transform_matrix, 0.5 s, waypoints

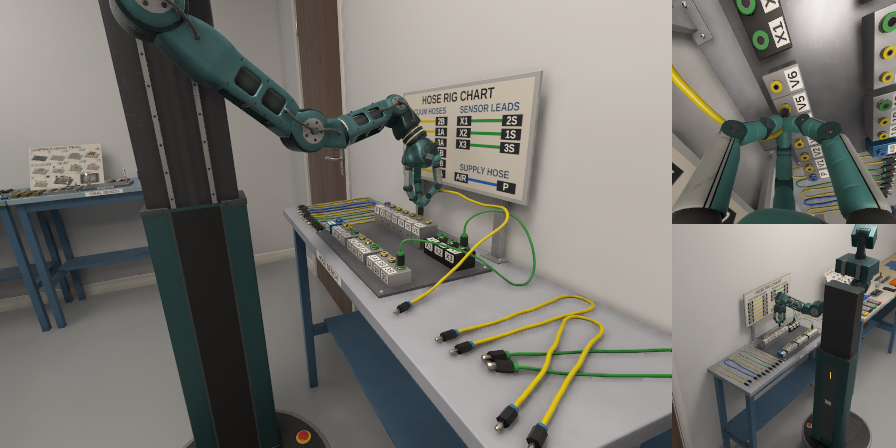R 7 560 1004, 0 3 -100, -77 -64 -2, 0, tips 0 -10 151, 6 3 149, -7 4 150. Base. Camera 778 65 1230, -91 30 -30, 33 94 -6
matrix: 0.642 -0.766 -0.004 0.007 -0.766 -0.642 0.031 0.560 -0.026 -0.017 -1.000 1.004; gripper: 0.000; thumb: 0.000 -0.010 0.151; index: 0.006 0.003 0.149; middle: -0.007 0.004 0.150
base: 0.000 0.000 0.000

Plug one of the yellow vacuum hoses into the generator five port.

matrix: 0.642 -0.766 -0.003 0.008 -0.766 -0.642 0.020 0.555 -0.018 -0.011 -1.000 0.983; gripper: 0.005; thumb: 0.000 0.006 0.142; index: -0.011 -0.007 0.137; middle: 0.011 -0.006 0.137
